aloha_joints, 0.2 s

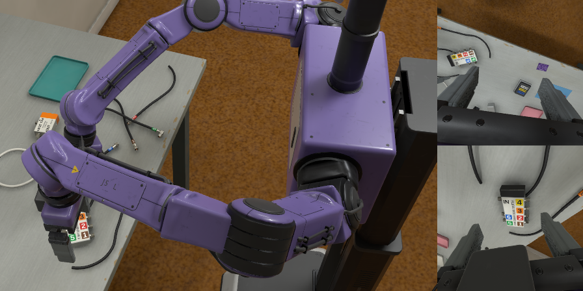R joints 106 -6 45 57 -23 -53 113, 610 82 912, 13 33 -93, -85 -45 -28, 94. L joints 151 42 29 93 -20 -97 53, 516 317 1118, 0 0 -100, 0 100 0, 94. Torso joints 762. Camera 231 833 2049, 4 -63 -78, -99 -11 4
[2.640, 0.733, 0.509, 1.617, -0.347, -1.686, 0.922, 1.00, 1.843, -0.103, 0.792, 0.988, -0.395, -0.918, 1.980, 1.00, 0.762]

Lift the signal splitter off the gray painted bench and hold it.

[2.640, 0.733, 0.509, 1.617, -0.347, -1.686, 0.922, 1.00, 1.839, -0.131, 0.766, 0.957, -0.447, -0.985, 2.122, 1.00, 0.762]
